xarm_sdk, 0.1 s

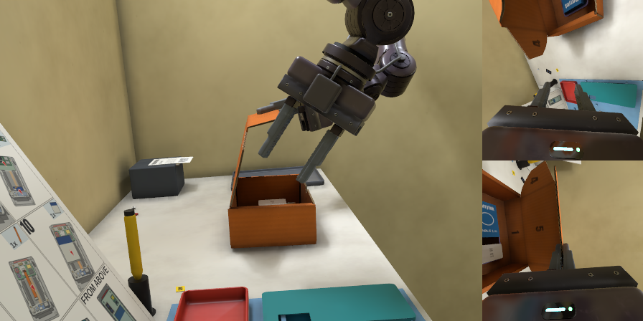R 383 -223 197, 93 32 -17, 18 -1 98, 2. L 371 49 160, 59 -1 -81, -76 35 -55, 48. Base. Camera 417 639 278, 2 -98 -19, -100 0 -8
right.set_servo_cartesian([382.7, -223.2, 197.0, 99.6, -3.8, 108.5])
right.set_gripper_position(18)
left.set_servo_cartesian([371.0, 48.6, 160.0, -145.8, 11.3, -107.4])
left.set_gripper_position(374)
base.move(0.0, 0.0, 0.0)

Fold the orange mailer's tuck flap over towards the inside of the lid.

right.set_servo_cartesian([380.1, -222.6, 187.2, 84.8, 1.5, 108.5])
right.set_gripper_position(0)
left.set_servo_cartesian([371.1, 48.5, 159.9, -145.8, 11.4, -107.4])
